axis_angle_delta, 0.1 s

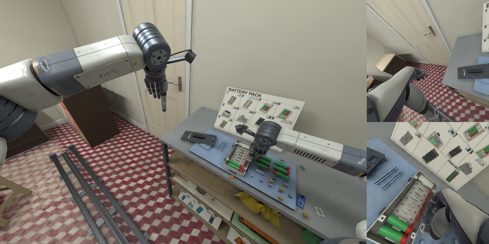R 444 -434 53, -14 16 -98, 62 -75 -22, 10, tips 18 29 107, 18 64 108, 6 43 74, -10 40 66, -22 39 59. L 589 -40 342, 0 0 -100, -100 0 0, 96, tips 15 12 123, 21 -106 124, 4 -106 125, -13 -107 122, -28 -104 102. Base. Camera 135 -20 560, 79 -18 -58, -23 -97 0

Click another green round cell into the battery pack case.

right position: -0.6 -6.0 0.0; rotation: 0.78 0.63 -0.03 2.6; gripper: 1.0; thumb: 0.0 0.1 0.0; index: 0.0 0.0 0.0; middle: 0.0 0.0 0.0; ring: 0.0 0.0 0.1; little: 0.0 0.0 0.1
left position: 0.0 0.0 0.0
